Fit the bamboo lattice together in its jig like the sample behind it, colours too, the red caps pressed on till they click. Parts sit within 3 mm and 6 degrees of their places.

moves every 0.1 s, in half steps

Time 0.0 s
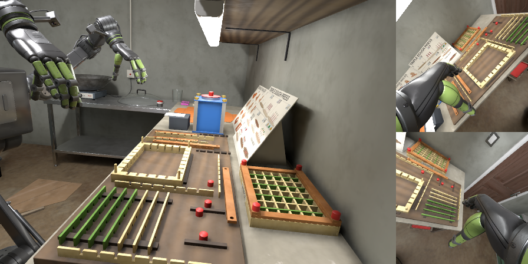C516 R424522383500600500593500463096t515488623i521606624m504606625r487607622l472604602e347507348 L431519494500600500407500537096t515512623i521394624m504394625r487393622l472396602e367491565

R497498498 L497498498
hold
R496500499e500496497 L496498499e500496503
Re499492494 Le502490507
Re499488492 Le504486508
Re497486490 L498500499e504484508
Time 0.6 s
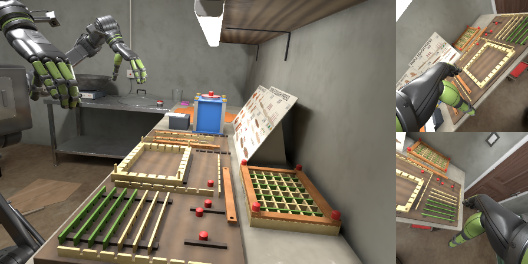C516 R424522383499600500593501463096t515488623i521606624m504606625r487607622l472604602e347505347 L431519494500600500407500537096t515512623i521394624m504394625r487393622l472396602e368489566

R498500499e497484490 Le504482508
Re497482490 Le505480509
Re497482490 Le505480509
Re497484490 Le505480507
R496498499e498484493 L496498499e505482507
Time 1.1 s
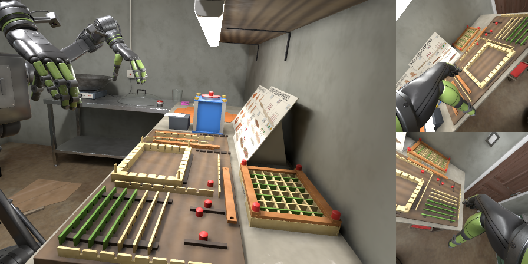C516 R424522383500600500593500463096t515488623i521606624m504606625r487607622l472604602e346500344 L431519494500600500407500537096t515512623i521394624m504394625r487393622l472396602e369484568

Re499486494 Le503486505
hold
hold
hold
hold
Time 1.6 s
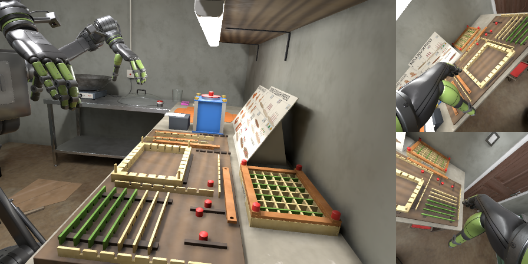C516 R424522383499600500593501463096t515488623i521606624m504606625r487607622l472604602e346499343 L431519494500600500407500537096t515512623i521394624m504394625r487393622l472396602e369482569

hold
hold
B502501502
B509504509
B520508521
B532514534
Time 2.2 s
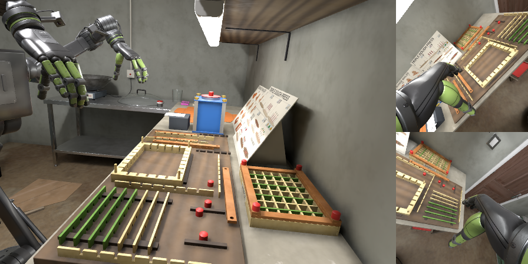C516 R429521386500600500594500466096t515488623i521606624m504606625r487607622l472604602e354499344 L433519497501600500406501534096t515512623i521394624m504394625r487393622l472396602e371482570

B542519544
B548521550
R506500505 B550522552
B548521550
B542519543
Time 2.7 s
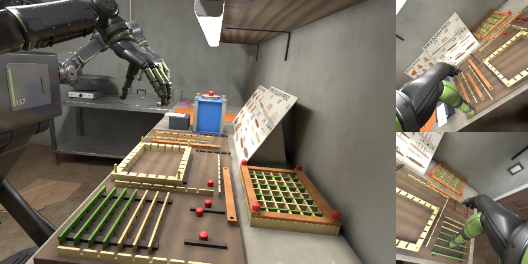C516 R470522413499600500599501484096t515488623i521606624m504606625r487607622l472604602e401499357 L454520522500600500401500516096t515512623i521394624m504394625r487393622l472396602e376482582

B533515534
B521509523
B509504511
hold
hold
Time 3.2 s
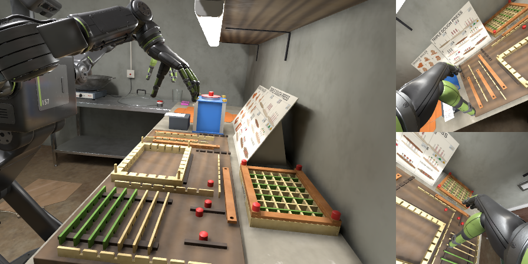C516 R483521426499600500600501491096t515488623i521606624m504606625r487607622l472604602e419498364 L459519534500600500400500509096t515512623i521394624m504394625r487393622l472396602e378482588

hold
hold
hold
hold
hold
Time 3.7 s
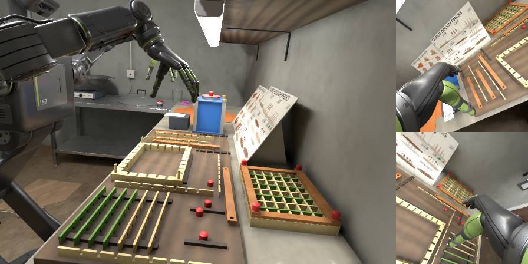C516 R484522426499600500600501491096t515488623i521606624m504606625r487607622l472604602e420499365 L459520534500600500400500509096t515512623i521394624m504394625r487393622l472396602e378482587

hold
hold
R493512492516496505500 L511496496493506492500
R490526487534490512500 L528496497487514484500
R484534475553488517500 L542494495479524475500
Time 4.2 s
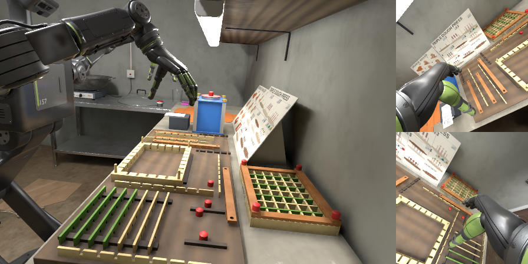C516 R482524425495599512600506495096t515488623i521606624m504606625r487607622l472604602e418503360 L462519533505600495401506514096t515512623i521394624m504394625r487393622l472396602e378486589

R477534464570492515500 L549490496475530467500
R477526448585504512500 L548492497477532458500
R479516437592516510500 L541498497479536455500
R487510430592532510500 L528502494485534458500
R495512432587546516500 L516504492493530461500
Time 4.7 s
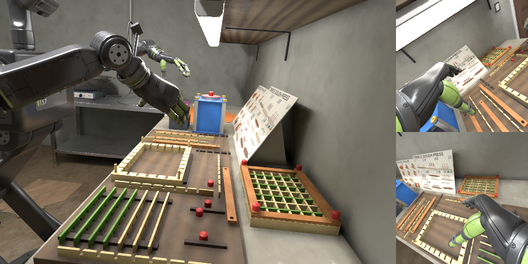C516 R478530414491560579598519497096t515488623i521606624m504606625r487607622l472604602e395525340 L475518531534589469419544538096t515512623i521394624m504394625r487393622l472396602e379509596

R500516439584552523500 L509506489499528463500
R501520447579554530500 L503508487502526468500
R500526459578550537500 L500508484502522471500
R495530468580546538500 L498508486504520473500
R492530475580542541500 L496506486506518474500
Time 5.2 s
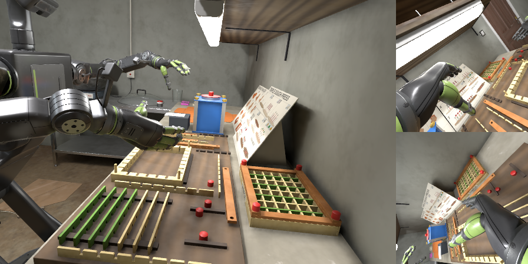C516 R479534401529492595579558480096t515488623i521606624m504606625r487607622l472604602e374531332 L477519527550576459447565555096t515512623i521394624m504394625r487393622l472396602e378519596

R487526482582538542500 L496504486506516474500
R483522489583534543500 L499504489506514474500
R481520492585532545500 L499502494504512475500
R479514494586530543500 L503502500502510476500e500510500
R479508494584530542500 L509500507502508476500e500514500
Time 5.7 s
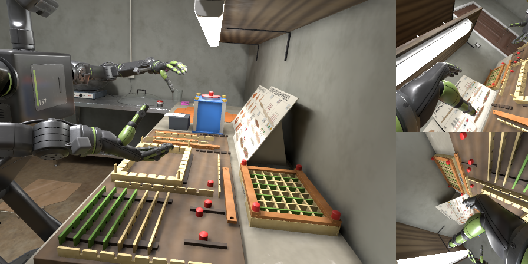C516 R477539396569451553546586521096t515488623i521606624m504606625r487607622l472604602e366529330 L478520525562564455471573562096t515512623i521394624m504394625r487393622l472396602e378522596

R479504491583532543500 L518498519499506479500e508536496
R480500489580532544500 L524492527493508479500
R486500486572532545500 L532496523490510487500
R491502483562532544500 L540502514490510497500e552560477
R497504478549530544500 L545508498493512505500e565554470
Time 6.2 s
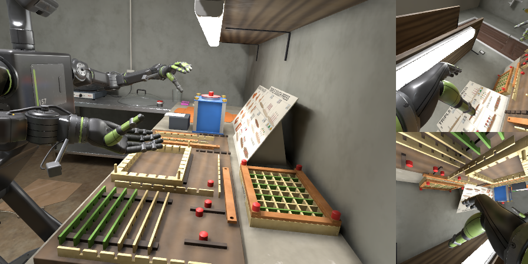C516 R473540390595469495526569568096t515488623i521606624m504606625r487607622l472604602e364524330 L486519531566552446486579559096t515512623i521394624m504394625r487393622l472396602e385536593

R501508473539528544500 L547514479500516513500
R504510470532526543500 L550516463508520519500
R506516464529524547500 L550522453518520525500
R510518459528524551500 L548530449532518531500
R511520455529524557500 L542536454543518532500
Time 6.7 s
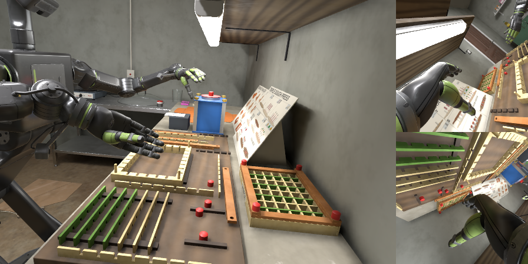C516 R475546380593517468517556581096t515488623i521606624m504606625r487607622l472604602e368521330 L499527521544571444481568571096t515512623i521394624m504394625r487393622l472396602e410538581

R507524452534526566500 L527544476553516532500
R505526453539526572500 L510552500559516529500
R497524462546526577500 L489560530557522525500
R488520473549526580500e569490519 L471562549551526523500
R481510485547520576500 L462554554539528518500
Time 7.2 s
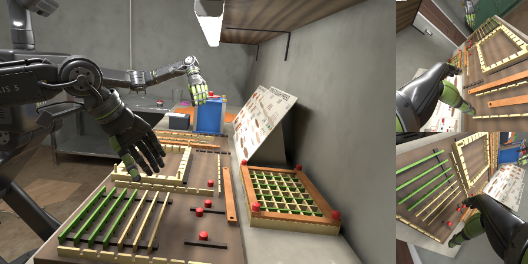C516 R475555369555577468508533594096t515488623i521606624m504606625r487607622l472604602e383519334 L501543523516597480484523596096t515512623i521394624m504394625r487393622l472396602e425527570

R479500494543516565500 L460544550527528514500e504486498
R478496498536512552500 L463534540518526512500e503486500
R483492499527506540500 L469524532513520510500
R487490500519504528500 L477516523507514508500
R490492503513504518500 L485512516503510505500
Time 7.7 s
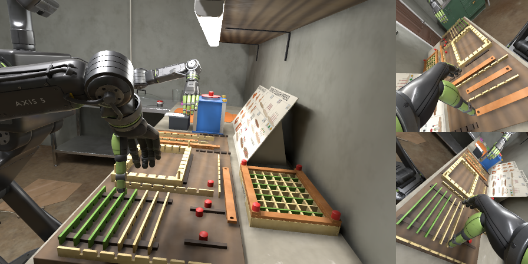C516 R469555368504600497508502600096t515488623i521606624m504606625r487607622l472604602e395519339 L491554536501600499506501600096t515512623i521394624m504394625r487393622l472396602e425525570

R493494502505502509500
R497498500500500503500 L496500502502502501500
hold
hold
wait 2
R497496500 L497496500
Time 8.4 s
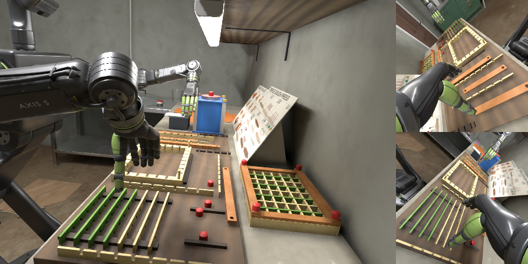C516 R468555369500600500509500600096t515488623i521606624m504606625r487607622l472604602e396519340 L490555537500600500509500600096t515512623i521394624m504394625r487393622l472396602e426525570

L496496499
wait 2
R497498500
hold
R497500498t500511501i500489501m500488500r500488500l500491504 L497500500t500489501i500511501m500512500r500512500l500509504
R496502492500498500500 L497504500501502498500
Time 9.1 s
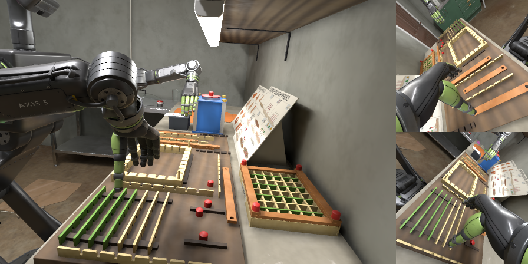C516 R468555368500600500509500600096t515491624i521602625m504603625r488603622l472602604e396519340 L490555537500600500509500600096t515509624i521398625m504397625r488397622l472398604e426526570

R496508486t500513501i500487500m500488500r500489500 L497508500503502500500t500487501i500513500m500512500r500511500
R495512481500498500500t500512500i500489500m500488500r500488500l501492503 L498514499504504501500t500488500i500511500m500512500r500512500l501508503
R497514475500496500500t500512500i500488500m500488500r500488500l501481503 L498518499506504499500t500488500i500512500m500512500r500512500l501519503
R497514472500496500500t500511500i500488500m500488500r500489500l500481502 L497520498506504499500t500489500i500512500m500512500r500512500l500519502
R496516473500496500500t500511500i500488500m500488500r500488500l500486500 L496520499506506499500t500489500i500512500m500512500r500512500l500514500
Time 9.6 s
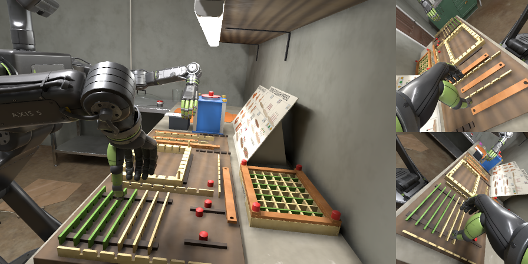C516 R467559363500600500506500600056t515511625i521581625m504582625r488583622l473579609e396521340 L490559537500600504512496599056t515489625i521419625m504418625r488417622l473421609e426527570

R494516472500496500500t500510500i500488500m500488500r500488500l500488500 L497520500506506499500t500490500i500512500m500512500r500512500l500512500
R497516472501494498500t500509500i500488500m500488500r500488500l500488500 L497518500506506499500t500491500i500512500m500512500r500512500l500511500
R497516472t500509500i500488500m500488500r500487500l500495500 L498520499506504499500t500491500i500512500m500512500r500512500l500505500
R497514472500496500500t500510500i500494500m500494500r500494500l500496500 L498520499506504499500t500490500i500506500m500505500r500505500l500504500
R497514472500496500500t500510500i500495500m500494500r500494500 L496520499506506499500t500490500i500505500m500505500r500505500
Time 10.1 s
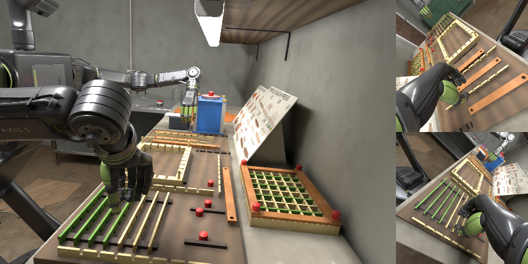C516 R467564354500600501502499600023t515526625i521563626m504564626r488564622l472566609e397522340 L490566537501600510517490598023t515474625i521437626m504436626r488435622l472434609e427529569

R496516473500496500500t500505499i500496499m500497499 L497520500504504498500t501490497i500507498m500504499r500503500
R496516473498496499500t502517494i500488497m500492498 L497520500t500497500i500502500m500503500
R496518476498496499500t500506498i500496499m500498499 L496520502t501489497i500506498m500503499
R495524483500496500500t501514496i499494498m500497499 L498520503t499502501i500497501m500500501
R497528488t499495502i500504501m500501501e512504507 L499520502m500499500
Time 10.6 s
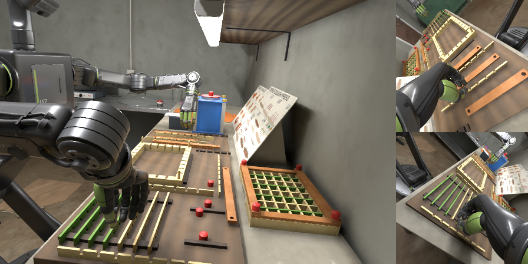C516 R466569348501600501498499600001t516541621i521555624m504558624r488561622l472564609e399524342 L490572537501599512518488598006t516462623i521442624m504440625r488438622l472436609e426531569

R497528490t499492503i500506502m500502501 L498520499i500496501m500499500
R498526493500498500500 L497518500
R498526493 L497516500
R498522493 L499514502
R497516495 L497512500
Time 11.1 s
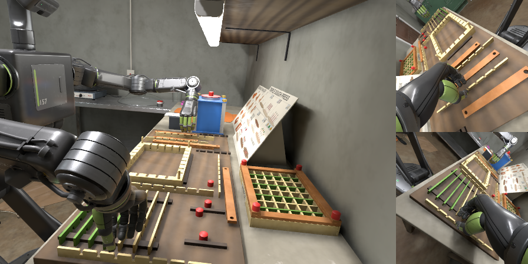C516 R466577345500600501497499600012t515533624i521561626m504560625r488561622l472564609e401526343 L490577537501599512518488598014t515468624i521439625m504439625r488438622l472436609e426533568

R497510498 L497506500
L499502502
hold
R499498502
L497498500
R497498500
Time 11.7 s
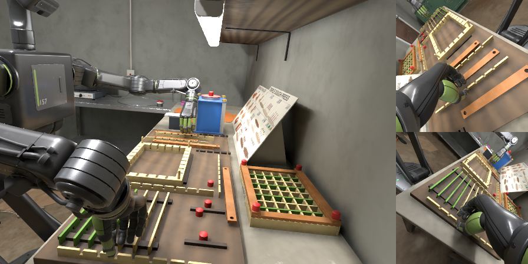C516 R466579344500600501497499600013t515533624i521561626m504560625r488561622l472564609e401527343 L490578537501599512518488598014t515468624i521439625m504439625r488438622l472436609e426534568

hold
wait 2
R500510503497498500500 L498510503
R502522504 L499522504500502500500
R502524504 L499526502
R499520502 L498520499
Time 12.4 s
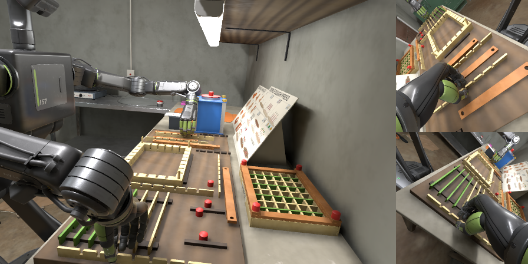C516 R467583345500600500496500600013t515533624i521561626m504560625r488561622l472564609e402528344 L490582537501599512519488597014t515468624i521439625m504439625r488438622l472436609e426535568

hold
L497500500
R499498502
hold
hold
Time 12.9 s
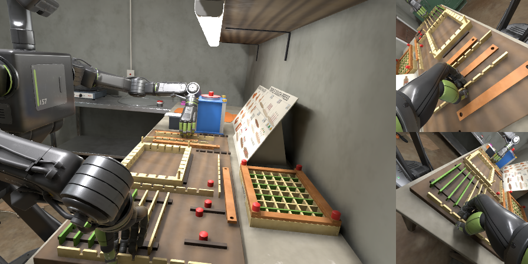C516 R467585345500600500496500600013t515533624i521561626m504560625r488561622l472564609e402529345 L490584537501599512519488597014t515468624i521439625m504439625r488438622l472436609e426536568

hold
hold
hold
R498496503
Rr500501499
hold
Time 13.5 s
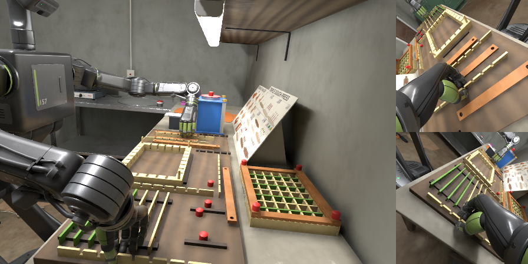C516 R467585345500600500496500600013t515533624i521561626m504560625r488561621l472564609e402529345 L490584537501599512519488597014t515468624i521439625m504439625r488438622l472436609e426536568

hold
Rt500505500i500494500m500495500r500496501l500495500 Lt500495500i500505500m500505500r500506500l500505500
Rr500497501
Rt500505500i500493500m500495500r500496500l500495500 Lt500495500i500505500m500505500r500506500l500505500
Rt500504500i500494499m500495500r500494500l500495500 Lt500496500i500505500m500505500r500506500l501505500
Rt500499500i500498499m500495500l500495500 Lt500496500i500505500m500505500r500505500l501505500
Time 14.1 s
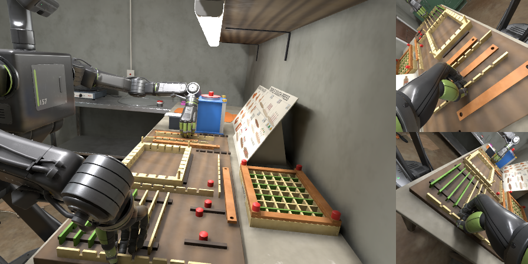C516 R467585345500600500496500600003t515537625i521555626m504554625r488557622l472557609e402529345 L490584537501599512519488597003t515463624i521444626m504445625r487445622l472443609e426536568

Rt500503499i500496499m500500499r500492500l501493500 Lt500499500i500502500m500502500r500505500l500506500
Rt501509497i500495498m500501499 Lt501495498i500503498m500500499
Rt501514496i500493498m500500499 Lt501490496i499505497
Rr500498499l500499500 Lt501487495i499506497m500502498r500502499
Rt501512496i499492497m500498499r501497498 Lt501489496m500502499
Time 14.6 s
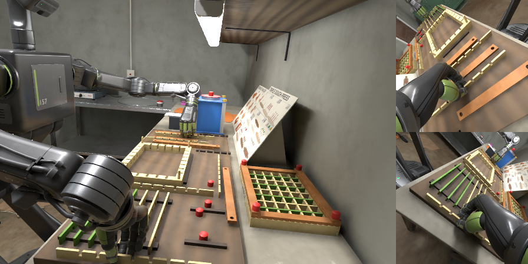C516 R467585345500600500496500600001t515538624i522554626m504554625r487551622l473550609e402529345 L490584537501599512519488597001t515461624i521444625m504446625r487450622l472449609e426536568

Lt501491497i500508498r501502499
hold
R497500500r500498499 L499500502i500508497
Lr500502499
R499496502 L497496500
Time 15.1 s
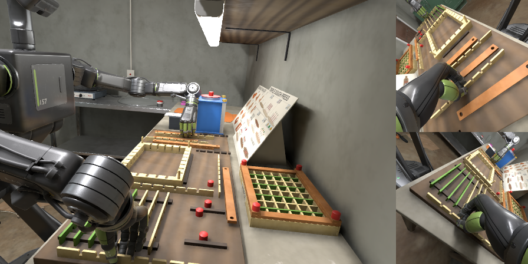C516 R467585345500600500496500600000t515538624i521554626m504553624r487550622l472550609e402529345 L490584537501599512519488597000t516461624i521445626m504447625r488450622l472449609e426536568

R499488502 L497490500
R499478502 L499478502
R496466502 L499466502500500500500e507478501
R496468502 L497468500e504482501
L497482500
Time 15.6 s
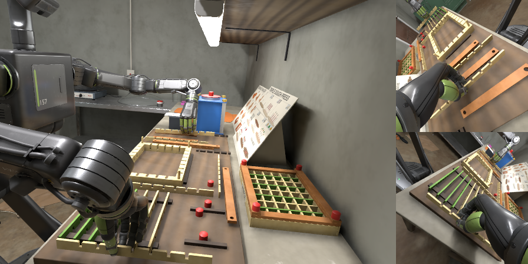C516 R467579345500600500496500600000t515538624i521554626m504553624r487550622l472550609e402527344 L490578537501599512519488597000t516461624i521445625m504447625r488450622l472449609e426533568

hold
hold
hold
L495488481500490500500
L494476457498478499500
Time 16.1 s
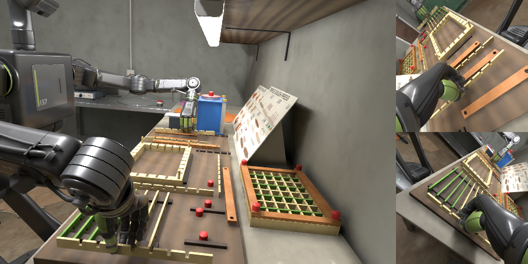C516 R467579345500600500496500600000t515538624i521554626m504553624r487550622l472550609e402527344 L490577535501599512516488598000t516461624i521445625m504447625r488450622l472449609e426533569

L492474430497464498500t499491497
R497496500 L491478408496452499500
L491482393494446498500
L491482386495442496500e502500497
L488480383495438496500e512494489
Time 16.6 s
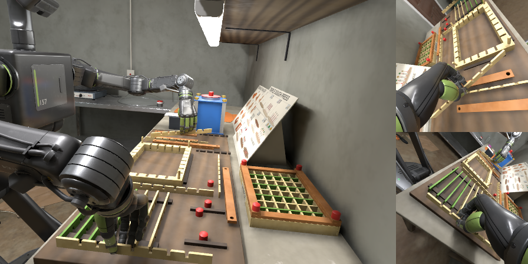C516 R467579345500600500496500600000t515538624i521554626m504553624r487550622l472550609e402527344 L488572510498600508472491596000t515461624i521445625m504447625r488450622l472449609e424534570

L488478383495438496500
L487480382494438495500
L487482382494438495500
L487484382497438495500
L490490384497440495500
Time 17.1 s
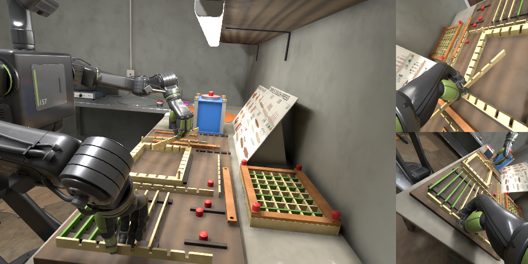C516 R467579345500600500496500600000t515538624i521554626m504553624r487550622l472550609e402527344 L485567477499600504424496565000t515461624i521445625m504447625r488450622l472449609e434533557

L490510397497446495500
L490526413498452496500
L491530434498462496500e522514421
L492524453498474496500
L496516473500484497500
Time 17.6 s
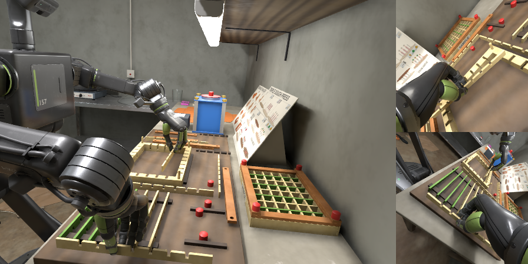C516 R467579345500600500496500600000t515538624i521554626m504553624r487550622l472550609e402527344 L484573455501600502405500532000t515461624i521445625m504447625r488450622l472449609e442537535

L497508490
L498504499
L499500502
hold
hold
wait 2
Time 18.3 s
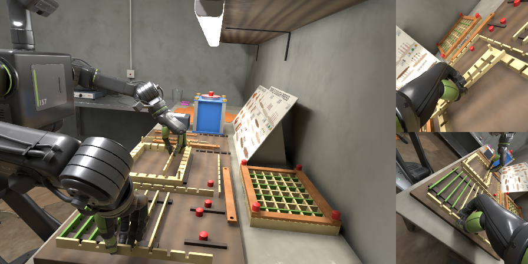C516 R467579345500600500496500600000t515538624i521554626m504553624r487550622l472550609e402527344 L483575452501600502404501528000t515461624i521445625m504447625r488450622l472449609e442538533

L498496506
hold
hold
Rt500512496
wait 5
L503498500500496500500
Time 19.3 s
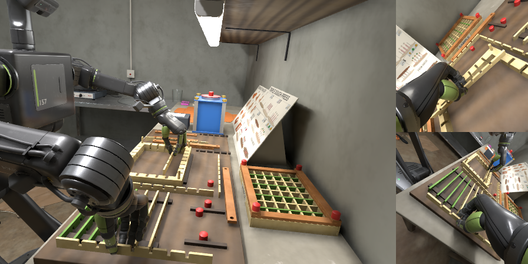C516 R467579345500600500496500600000t515538624i521554626m504553624r487550622l472550609e402527344 L483575453501600502404501528000t515461624i521445625m504447625r488450622l472449609e442538533

L507500501500494500500
L504504501
L499508502
L498512499
L501512498498500499500
